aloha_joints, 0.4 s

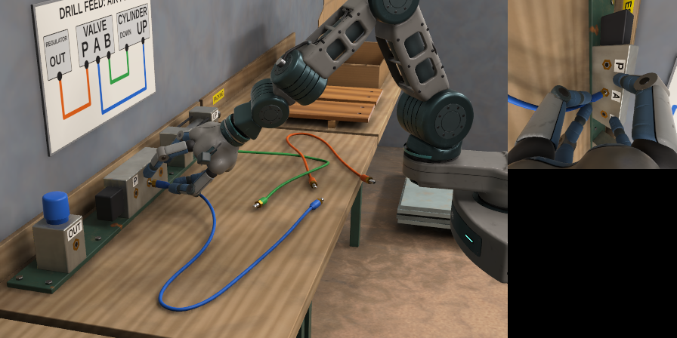R joints 17 -34 20 120 26 -2 72, 732 -46 919, 71 -24 -66, 21 -82 53, 57, tips 0 -16 156, 60 0 158, 0 60 158, -13 0 155. Torso joints 534. Base. Camera 625 1302 1445, -4 -94 -35, -100 4 -1
[0.298, -0.596, 0.346, 2.089, 0.456, -0.040, 1.250, 0.36, 0.000, -0.016, 0.156, 0.060, 0.000, 0.158, 0.000, 0.060, 0.158, -0.013, 0.000, 0.155, 0.534, 0.000, 0.000, 0.000]

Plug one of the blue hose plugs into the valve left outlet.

[0.286, -0.602, 0.357, 2.116, 0.486, -0.081, 1.285, 0.20, 0.000, -0.003, 0.152, 0.046, 0.000, 0.157, 0.000, 0.046, 0.157, 0.002, 0.000, 0.149, 0.534, 0.000, 0.000, 0.000]
